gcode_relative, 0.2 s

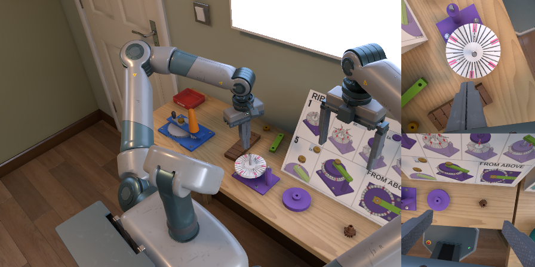R 509 -102 276, 0 0 -100, 0 -100 0, 128. L 495 256 92, 1 0 -100, -97 24 -1, 0. Camera -167 -434 944, 44 64 -63, 76 -64 -11

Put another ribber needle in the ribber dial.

T1 G91 G1 X-0.1 Y-0.3 Z0.0
T2 G91 G1 X-9.9 Y-14.0 Z-5.7 A0.0 B0.0 C-5.6 S0.1
